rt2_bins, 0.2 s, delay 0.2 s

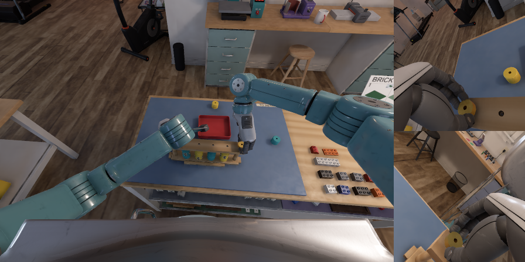R 395 -168 167, -1 0 -100, -100 -9 0, 19, tips 14 29 124, 24 63 125, 6 64 124. L 416 95 166, -1 0 -100, -82 -57 1, 19, tips 16 -31 123, 24 -66 125, 7 -64 124. Base. Head 0 56. Camera 101 1 693, 56 0 -83, 0 -100 0

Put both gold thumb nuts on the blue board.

0 134 123 137 128 127 101 243 128 128 128 128 128 128 128 128 128 132 136 137 128 129 102 245 128 128 128 128 128 128 128 128 128 128 128 128 128 128
